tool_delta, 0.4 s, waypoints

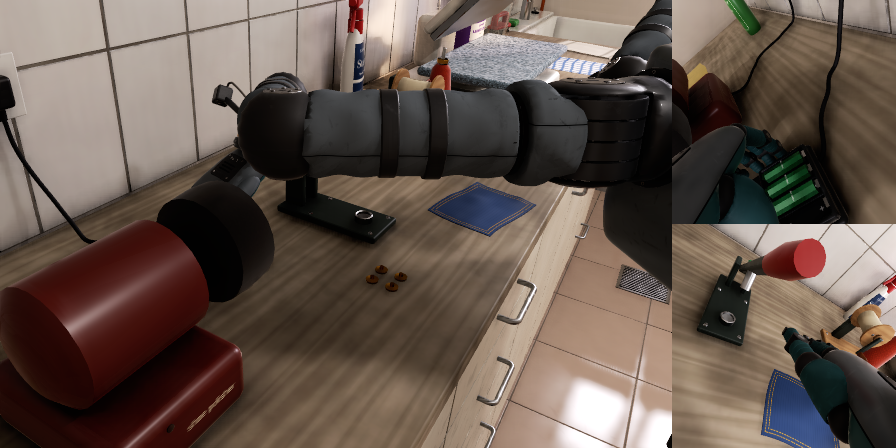R 253 354 723, -7 100 6, -62 -9 78, 29, tips 56 104 74, 27 141 100, 4 153 102, -18 145 97, -39 120 89. L -149 422 658, -6 100 4, 65 1 76, 75, tips 16 -2 125, 21 -92 126, 4 -93 125, -12 -93 121, -28 -88 109. Camera 449, 2 50 86, 100 -5 0

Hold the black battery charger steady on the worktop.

R577494551492505457501t500500500i500503496m501499500r500500500l499503496 L484524501501500480486t500476499i499513500m500507500r500504500l500498500
